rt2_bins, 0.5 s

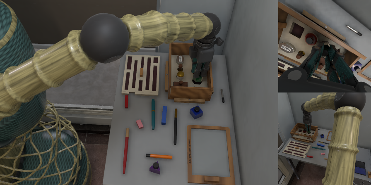R 804 74 79, 0 0 -100, 20 -98 0, 16. Camera 591 -820 1074, -2 62 -78, 100 1 -1

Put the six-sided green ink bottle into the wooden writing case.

0 128 127 119 128 128 128 255
